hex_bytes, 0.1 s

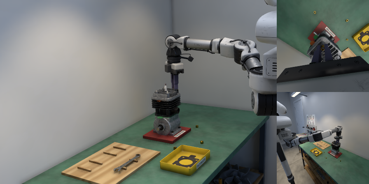R 158 430 1771, 0 100 0, 37 0 -93, 12. Base. Camera 680, -1 25 97, 100 6 0

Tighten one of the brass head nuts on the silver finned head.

800800800801801968C10800800800
